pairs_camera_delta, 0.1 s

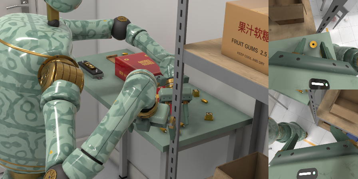R 48 115 1230, 16 57 81, 94 15 -29, 110. L 153 115 1569, 8 96 -27, -99 5 -15, 50. Base. Camera 1581, 2 -91 -40

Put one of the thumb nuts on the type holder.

R: position x=+0 y=+0 z=+0 | L: position x=-4 y=+16 z=+5 rotation rx=+0.0 ry=-0.3 rz=-0.1 | base forward=+0 left=+0 turn_left=+0.0
